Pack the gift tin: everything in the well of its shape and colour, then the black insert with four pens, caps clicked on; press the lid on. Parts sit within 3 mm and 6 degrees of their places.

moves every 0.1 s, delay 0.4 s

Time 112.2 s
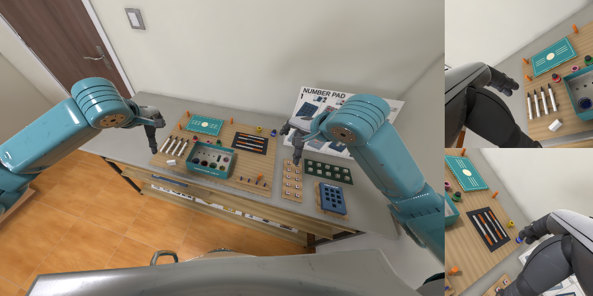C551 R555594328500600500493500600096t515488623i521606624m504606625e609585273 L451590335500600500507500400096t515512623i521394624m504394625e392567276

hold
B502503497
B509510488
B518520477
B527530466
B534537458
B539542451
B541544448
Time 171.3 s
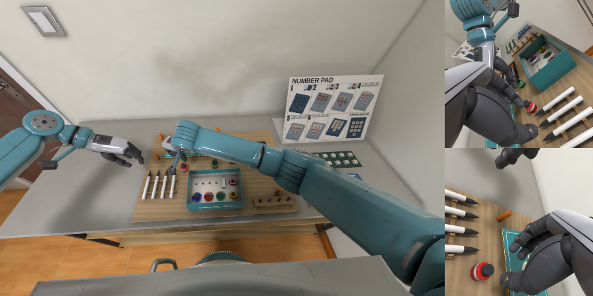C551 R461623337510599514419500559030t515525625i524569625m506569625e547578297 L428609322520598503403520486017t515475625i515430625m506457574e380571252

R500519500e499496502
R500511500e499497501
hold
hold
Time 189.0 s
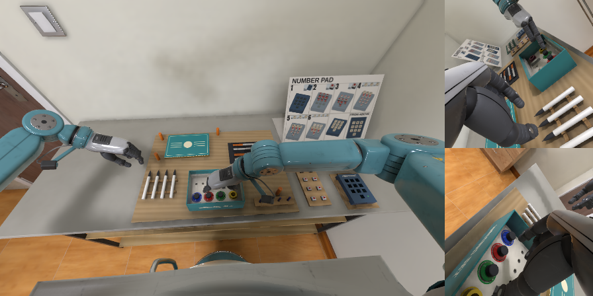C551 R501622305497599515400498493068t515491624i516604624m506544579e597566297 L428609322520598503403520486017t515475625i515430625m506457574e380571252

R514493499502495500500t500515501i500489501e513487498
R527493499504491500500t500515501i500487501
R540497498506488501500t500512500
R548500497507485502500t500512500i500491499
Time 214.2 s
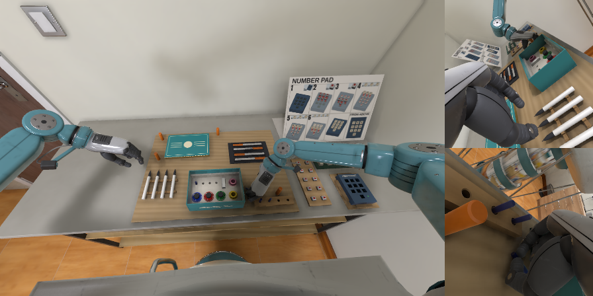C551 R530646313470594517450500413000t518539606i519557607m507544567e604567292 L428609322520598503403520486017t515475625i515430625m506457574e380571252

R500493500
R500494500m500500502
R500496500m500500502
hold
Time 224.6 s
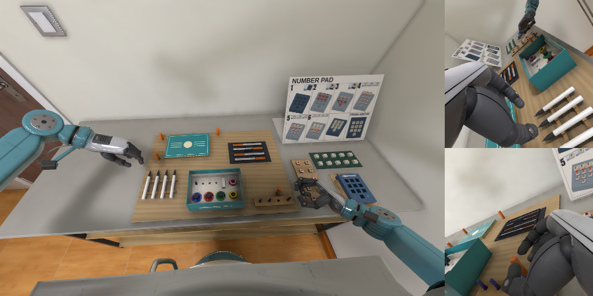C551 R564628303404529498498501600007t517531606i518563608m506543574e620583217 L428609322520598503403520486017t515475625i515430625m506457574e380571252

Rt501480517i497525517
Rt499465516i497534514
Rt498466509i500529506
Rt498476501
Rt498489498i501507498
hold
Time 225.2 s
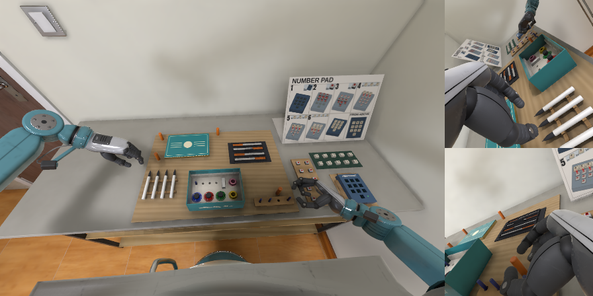C551 R564628303404529498498501600028t518519619i515580623m506544574e620584217 L428609322520598503403520486017t515475625i515430625m506457574e380571252

hold
R500499500500497497500t499507501i500496500
R500498501501494494500t500513501i500491500
R500497502502491491500t500516501i500490500
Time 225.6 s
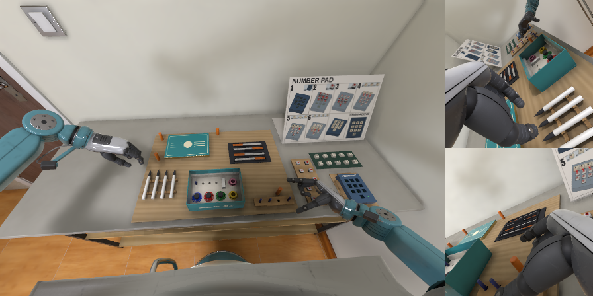C551 R564628303404529498498501600069t516489623i515602625m506544574e620584217 L428609322520598503403520486017t515475625i515430625m506457574e380571252

R499496502502488488500t500513500i500493499
R499495502502487487500t500512500i500492499
R499495502502487487500t500514500i500489500
R499495501503487487500t500513500i500488500
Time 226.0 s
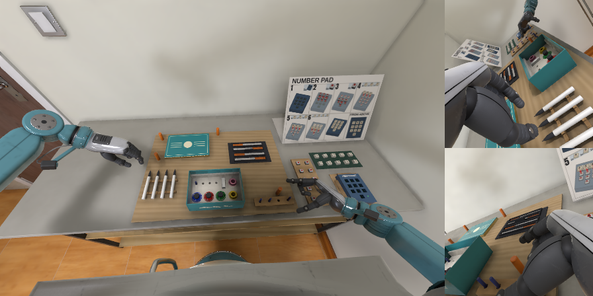C551 R564628303407535493492501600056t515498624i515594627m506544574e623581220 L428609322520598503403520486017t515475625i515430625m506457574e380571252

R498495501504486487500t500511500i500488500
R498495502505486487500t500509500i500488500
R498495501506487488500t500508500i500488500
R498496501506487488500t500509500i500489500
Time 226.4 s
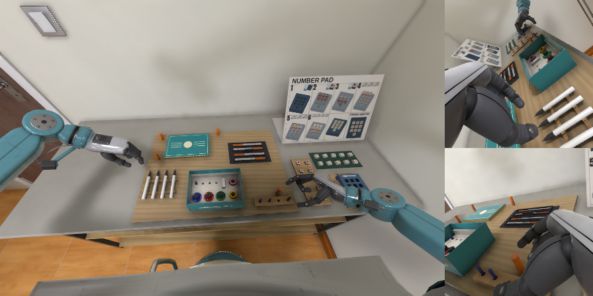C551 R564626303418552477474501597035t515513624i515583625m506544574e630572230 L428609322519598503403520486017t515475625i515430625m506457574e380571252

R498496500506486488500t500505500i500494500
R498495501506486488500t500503500i500496500
R498495501507487489500
R498496500508487490500t500505499i500494499m500500498
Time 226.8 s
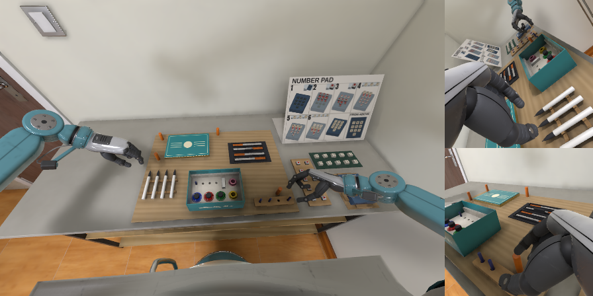C551 R564625303434568467455500589017t515524624i515569626m506544574e633566238 L428609322519598503403520486017t515475625i515430625m506457574e380571252

R498496499509487490500t500501500i500498500m501500500
R497496500510487491500t500504499i500495499m500500499
R497496500510487491500t500500501i500502500m500500501
R498496499510486491500
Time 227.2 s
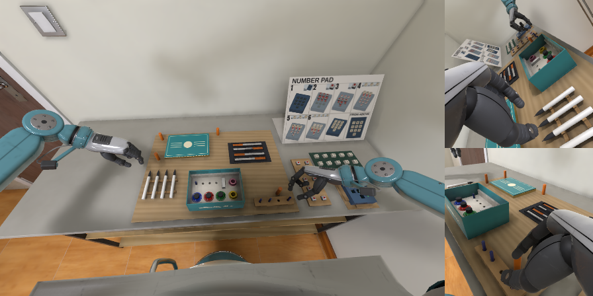C551 R564624303454581464438500579010t515528625i516564626m506544574e634563243 L428609322519598503403520486017t515475625i515430625m506457574e380571252

R498496499510486491500t500499500
R498496498510487492500
R498497498511487493500
R499497498512487494500
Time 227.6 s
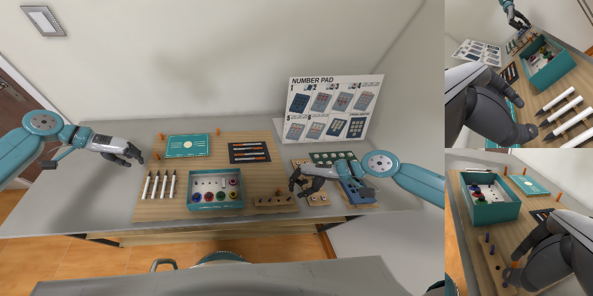C551 R564623303473591469424500565006t515531624i516560625m506544574e634563246 L428609322519598503403520486017t515475625i515430625m506457574e380571252

R499497499512487495500
R498497499512487495500
R498497498511488495500
R498499498508490496500
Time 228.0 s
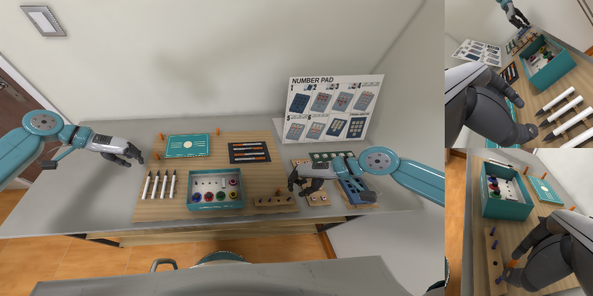C551 R564621303489597481413500549007t515531624i516562625m506544574e634561247 L428609322520598503403520486017t515475625i515430625m506457574e380571252

R498502499506493497500
hold
hold
hold
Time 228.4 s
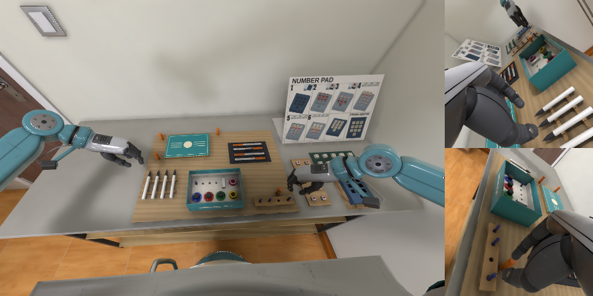C551 R564620303498600496405499532007t515531624i516562625m506544574e634560247 L428609322520598503403520486017t515475625i515430625m506457574e380571252

R501510500
R501520500
R500525499
R500524500
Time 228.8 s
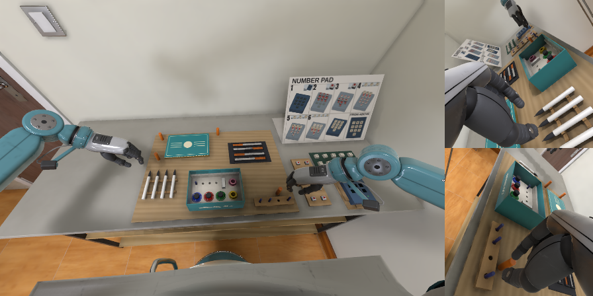C551 R563621303500600500404500528007t515531624i516562625m506544574e634560247 L428609322520598503403520486017t515475625i515430625m506457574e380571252

R500522500
R500519500
R500512499
hold
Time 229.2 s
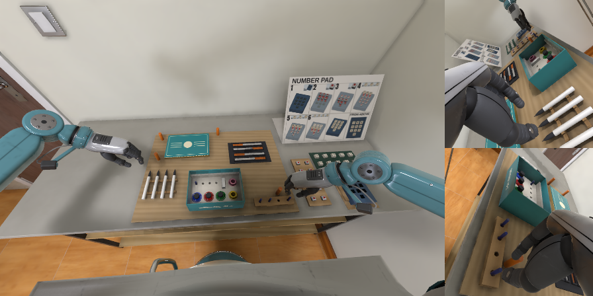C551 R563629303500600500404500528007t515531624i516562625m506544574e632566246 L428609322520598503403520486017t515475625i515430625m506457574e380571252

hold
Rt500502500i500498500
Rt500504500i500496500
Rt500504500
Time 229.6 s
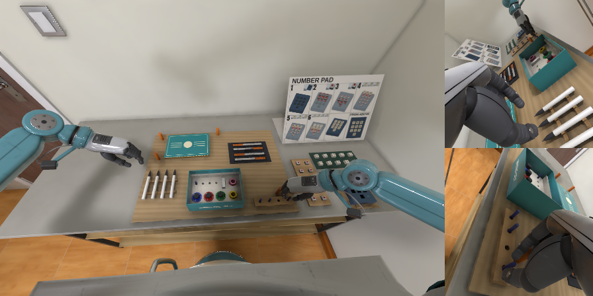C551 R563636303500600500404500528007t515531624i516562625m506544574e631569246 L428609322520598503403520486017t515475625i515430625m506457574e380571252

Rt500504500i500496500
Rt500504500i501496500
Ri501496500
Rt500504500i501496500
Rt499500500i500498500
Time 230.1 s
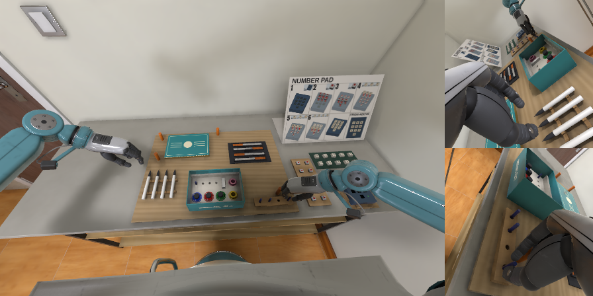C551 R563635303500600500404500528002t515534624i516559625m506544574e631569246 L428609322520598503403520486017t515475625i515430625m506457574e380571252

Rt500503499i500496499m500500499
Rt500504498i500496498m500500497
Rt501506498i501495498
Rm500500497
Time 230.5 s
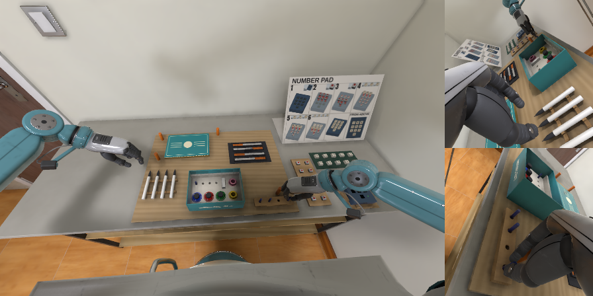C551 R563635303500600500404500528000t515537624i517556626m506544574e631569246 L428609322520598503403520486017t515475625i515430625m506457574e380571252

Ri501495499m500500497
Rm500500497
Rm500500497
R500498500m500500497
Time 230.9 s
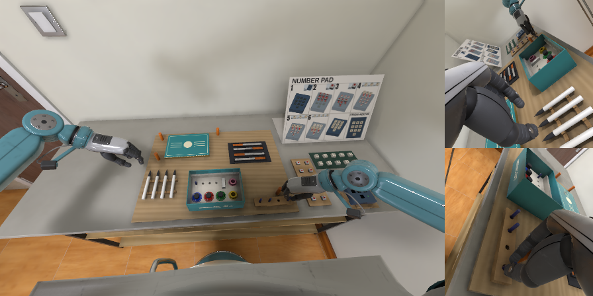C551 R563635303500600500404500528000t515537624i516555625m506544572e631569246 L428609322520598503403520486017t515475625i515430625m506457574e380571252

R500491500
R501483501i501494498m500500498
R500479500t501506499
R499479500
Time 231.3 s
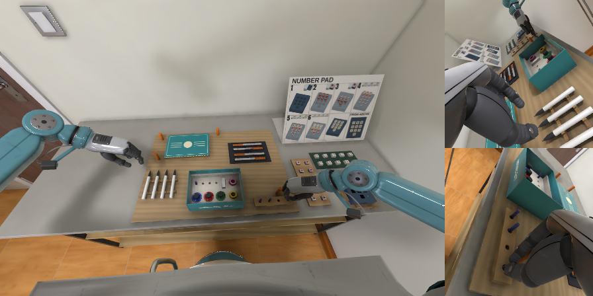C551 R563635303500600500404500528000t515538624i517555626m506544568e631569246 L428609322520598503403520486017t515475625i515430625m506457574e380571252

R495479501500498500500
R488477502500494500500
R476474505500489500500m500501499
R465473507499486500500
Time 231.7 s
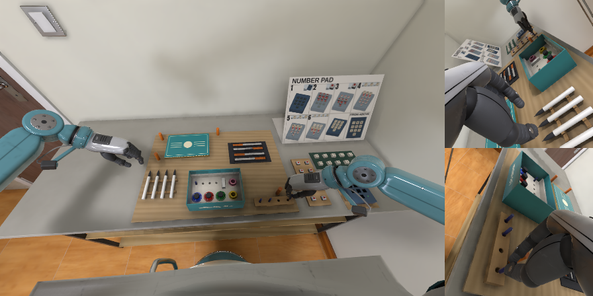C551 R563628303500600500404500528000t515538624i517555626m506544566e633564246 L428609322520598503403520486017t515475625i515430625m506457574e380571252

R456480509499484500500
R451489509500483500500
R449495510500482500500
R448498510500483500500
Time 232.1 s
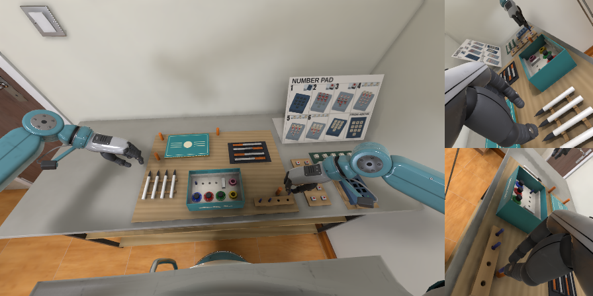C551 R556618304500600500401500517000t515538624i517555626m506544565e628571254 L428609322519598503403520486017t515475625i515430625m506457574e380571252

R448500510500483500500
R448500510500484500500
R448500509500484501500
R448500509501483501500
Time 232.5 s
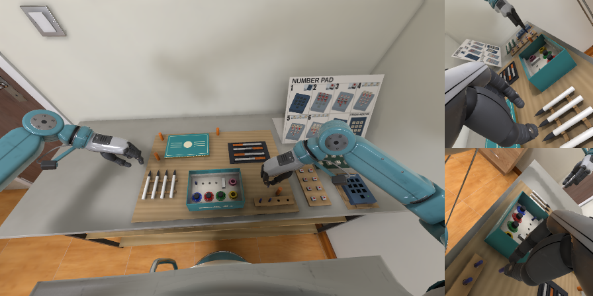C551 R535614308500600499400500492000t515538624i517555626m506545565e610583273 L428609322519598503403520486017t515475625i515430625m506457574e380571252

R448499510501483500500
R448500510500484500500
R449502509500484500500
R452506509501484501500
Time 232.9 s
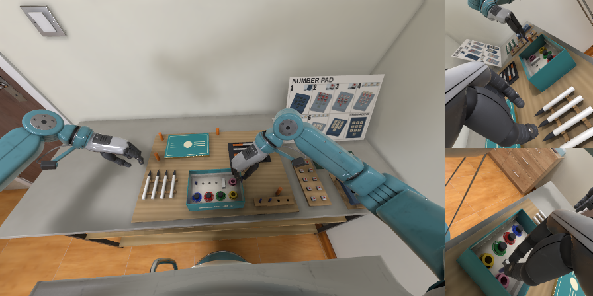C551 R513614312500600499405500468000t515538624i517555626m506545565e588586288 L428609322519598503403520486017t515475625i515430625m506457574e380571252

R466517506501488501500
R481527503501493500500
R493529502501497500500
R498523501
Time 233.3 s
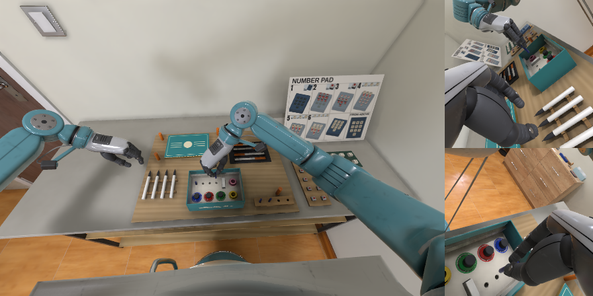C551 R491614316501600499416500445000t515538624i517555626m506545565e564582297 L428609322519598503403520486017t515475625i515430625m506457574e380571252

R500514500
hold
hold
hold
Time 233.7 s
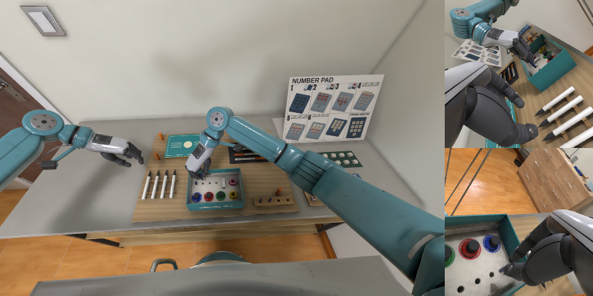C551 R484625317501600500422501437000t515538624i517555626m506545565e558583296 L428609322519598503403520486017t515475625i515430625m506457574e380571252

R501501500498500501500
R500503500497500502500
R500504500
R500505500499500500500
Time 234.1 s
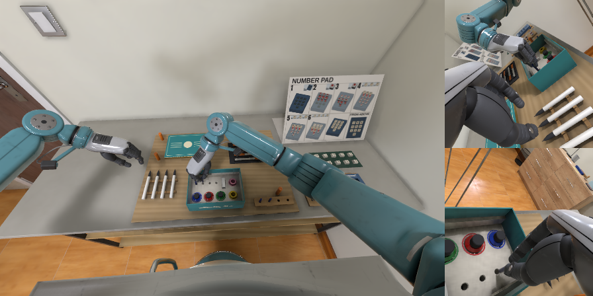C551 R484627317501600500422501437000t515538624i517555626m506545565e558583296 L428609322520598503403520486017t515475625i515430625m506457574e380571252

R500503500499500500500
hold
hold
hold
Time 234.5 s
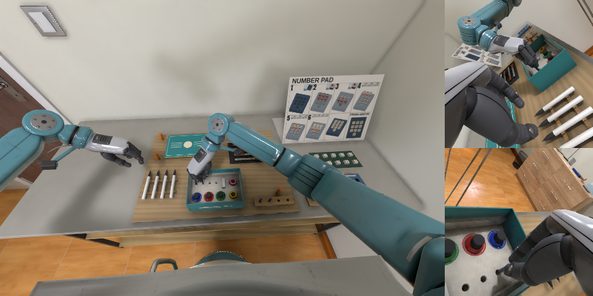C551 R484628317499600497422498437000t515538624i517555626m506545565e557584295 L428609322520598503403520486017t515475625i515430625m506457574e380571252

R500503500
R500506501
R500508500t502507498m500500499
R500509500
R500510500
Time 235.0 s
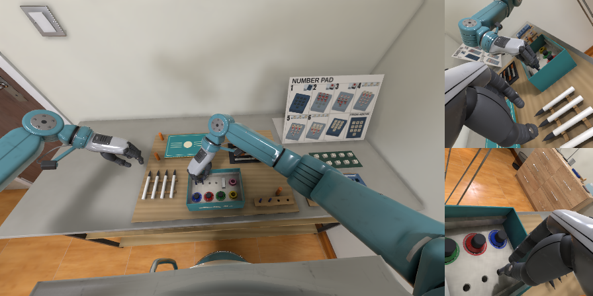C551 R484629317499600497422497437000t515538624i517555626m506545565e557584295 L428609322520598503403520486017t515475625i515430625m506457574e380571252

R500510500
R500507500
hold
hold
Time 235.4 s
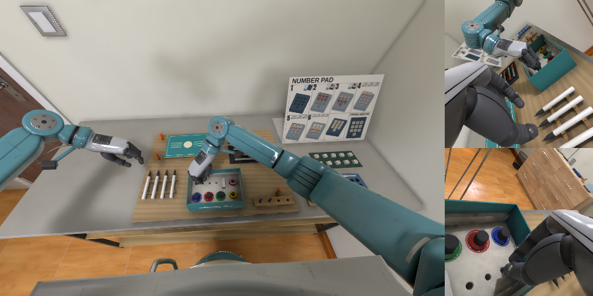C551 R483632317499600497422497437000t516538624i517555626m506545564e556585294 L428609322520598503403520486017t515475625i515430625m506457574e380571252

Rt501505498i500496498
Rt500502500i500498500
Rt500499500i500501500
Rt500498500i500501500
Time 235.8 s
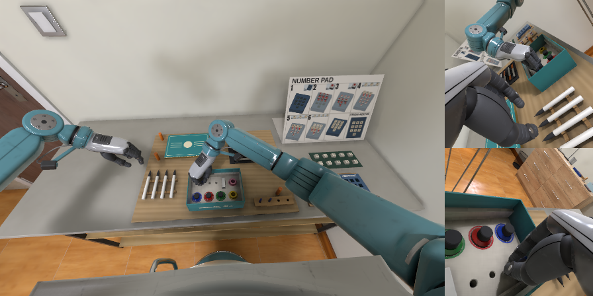C551 R483634317499600497422497437000t516538624i517555626m506545564e556585294 L428609322520598503403520486017t515475625i515430625m506457574e380571252

Rt500498500i500502500
Rt500498500i500503500
Rt500497500i500504500
Rt500498500m500499503
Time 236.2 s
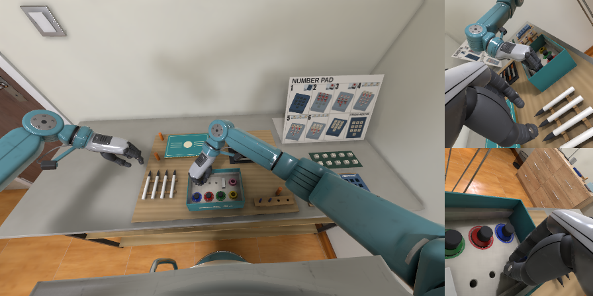C551 R483634317499600497422497437000t516536625i517556626m506545564e556585294 L428609322520598503403520486017t515475625i515430625m506457574e380571252

Ri499502500m500499505
Rm500501505
Rt499500500m500501504
Rm500501503
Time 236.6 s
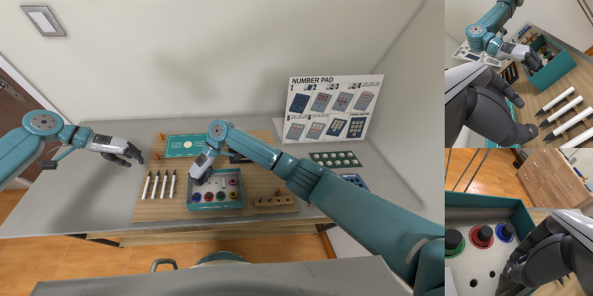C551 R484635317499600497422497437003t516534625i517559626m506545565e556585294 L428609322520598503403520486017t515475625i515430625m506457574e380571252

hold
Rm500500502
hold
R500499500
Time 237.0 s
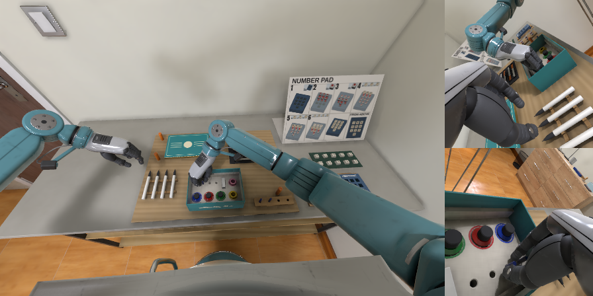C551 R483635317499600497422497437004t515533625i516560626m506545571e556585294 L428609322520598503403520486017t515475625i515430625m506457574e380571252

R500493500m500499501
R500485500
R500479500m500499501
R500477500m500499501
R500479500
R502483500t500498500i499502500m500500501
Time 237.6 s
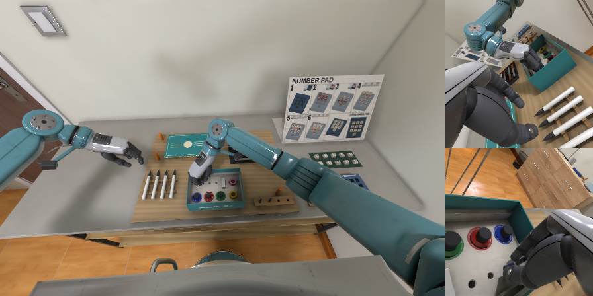C551 R483631317499600497422497437004t515533625i516560626m506544573e557585294 L428609322520598503403520486017t515475625i515430625m506457574e380571252

R510487497500499500500t500497500i499503500
R520490495
R533495492500499500500
R544498489500498500500
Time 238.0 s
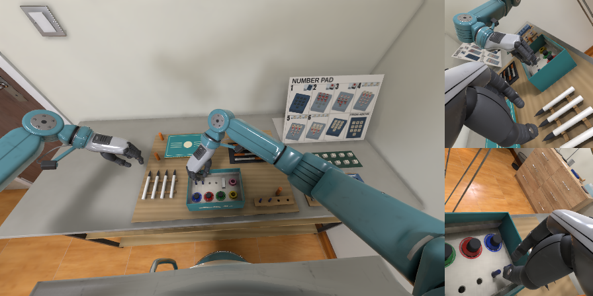C551 R484623317499600497422497437004t515533625i516560626m506543574e558582296 L428609322520598503403520486017t515475625i515430625m506457574e380571252

R549500487500498499500
R551500487501498499500
R551501486500498500500
R551501486500498500500
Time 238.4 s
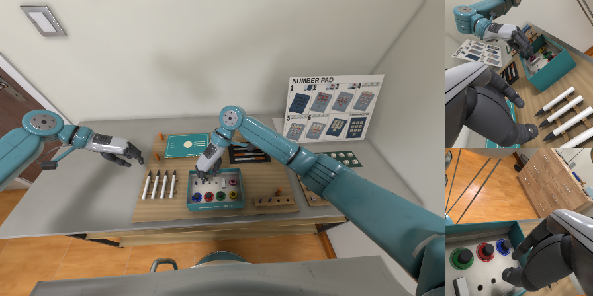C551 R497620314499600498423498436008t515531625i515563626m506544574e570585294 L428609322520598503403520486017t515475625i515430625m506457574e380571252

R551500487500497499500
R550500487
R549500488500498499500
R546501488500498499500
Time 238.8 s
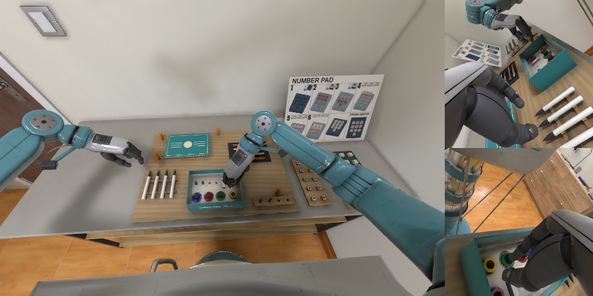C551 R519620308499600499425499434008t515530625i515563626m506544574e590586287 L428609322520598503403520486017t515475625i515430625m506457574e380571252

R535502491e528488483
R523504494500499500500
R511503497
hold
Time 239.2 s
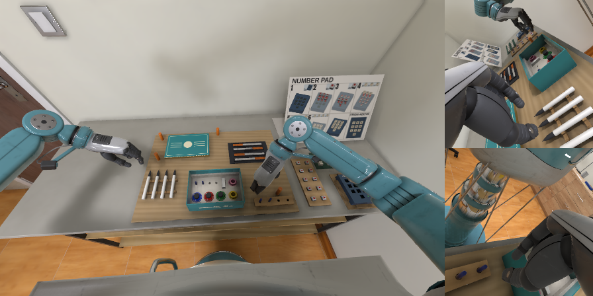C551 R539620303500600500427500431008t515530625i515563626m506544574e607583278 L428609322520598503403520486017t515475625i515430625m506457574e380571252

R500500500
hold
R500502500
R500510500
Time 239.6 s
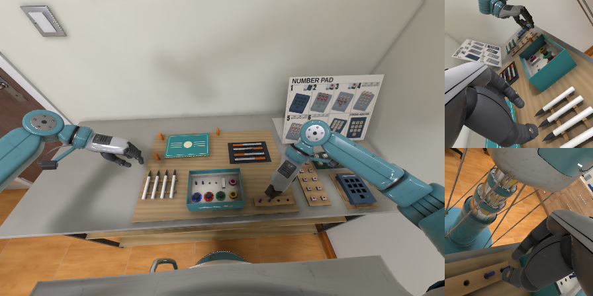C551 R546621302500600500428500431008t515530625i515563626m506544574e612580274 L428609322520598503403520486017t515475625i515430625m506457574e380571252

R500519500
R500524501500500499500
R500524500
R500523500
R500519500
R500511500
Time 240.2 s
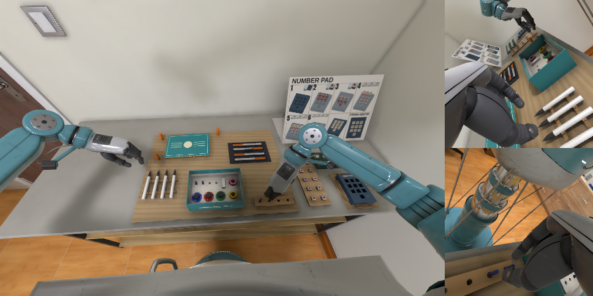C551 R546626302500600500428500431008t515530625i515563626m506544574e611582273 L428609322520598503403520486017t515475625i515430625m506457574e380571252

hold
hold
Rt500504500i500496500
Rt501506500i501494500
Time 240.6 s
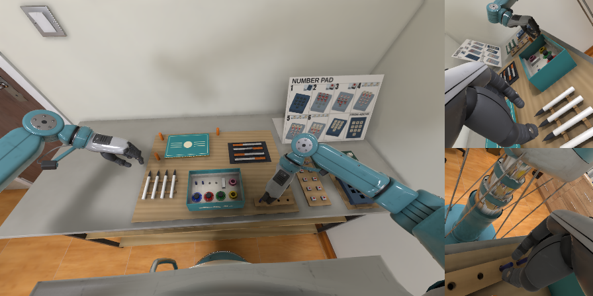C551 R546635302501600500428500431008t515530625i515563626m506544574e610585272 L428609322520598503403520486017t515475625i515430625m506457574e380571252

Rt500506500i501494500
Rt500506500i501493500
Rt500505500i501494500
Rt500502500
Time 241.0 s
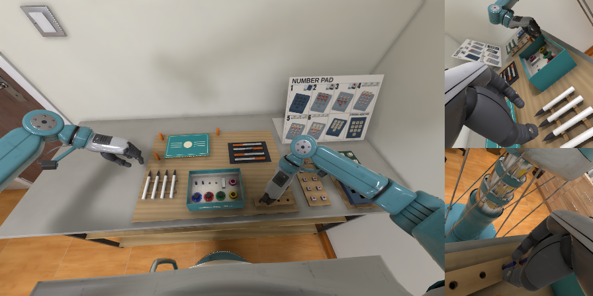C551 R546636302501600500428500431004t515533625i515560626m506544574e610585272 L428609322520598503403520486017t515475625i515430625m506457574e380571252

Rt501505498i501494497m500500499
Rt501507497i501492497m500500497
Rt501508497i501494497
Rt500510497i501491497m500500497
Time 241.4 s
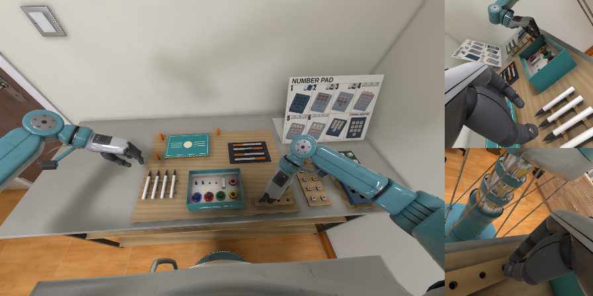C551 R546635302501600500428500431000t515537625i516556627m506544574e610585272 L428609322520598503403520486017t515475625i515430625m506457574e380571252

Rm500500497
Rm500500497
hold
R500499500t501509498m500500497
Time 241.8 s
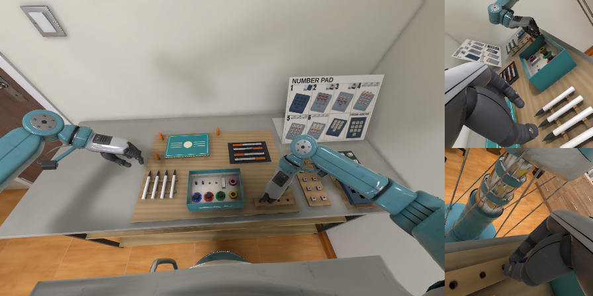C551 R546636302501600500428501431000t515537624i516555626m506544571e610585272 L428609322520598503403520486017t515475625i515430625m506457574e380571252

R500491500
R500482500
R500479500m500500497
R499479501
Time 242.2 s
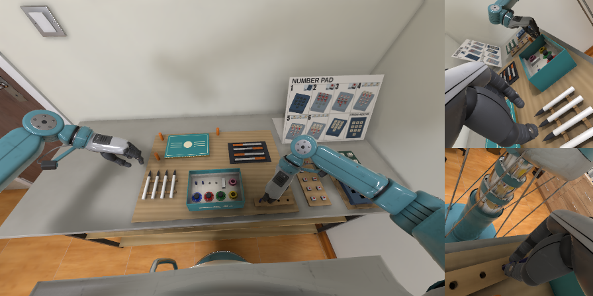C551 R546635302501600500428500431000t515538625i516555626m507544568e610585272 L428609322520598503403520486017t515475625i515430625m506457574e380571252

R495479502
R489478503
R477475507
R466473510
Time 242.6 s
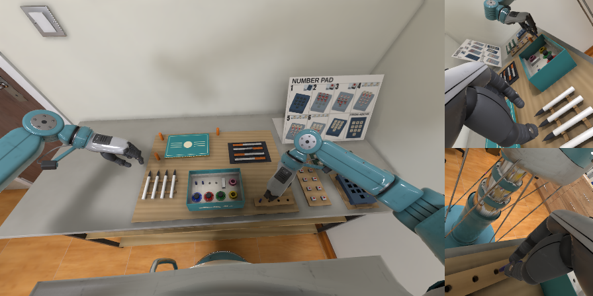C551 R546627302501600500428501431000t515538625i516555626m507544565e611582273 L428609322520598503403520486017t515475625i515430625m506457574e380571252

R458479512
R453488514
R450495515
R449499515
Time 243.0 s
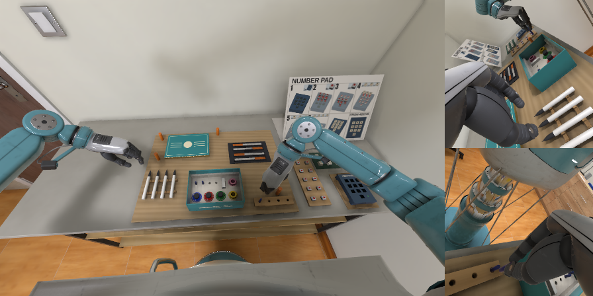C551 R537617305501600500428501431000t515538625i516555626m507544564e605582281 L428609322519598503403520486017t515475625i515430625m506457574e380571252

R450500515
R450500515
R450502514
R453507513
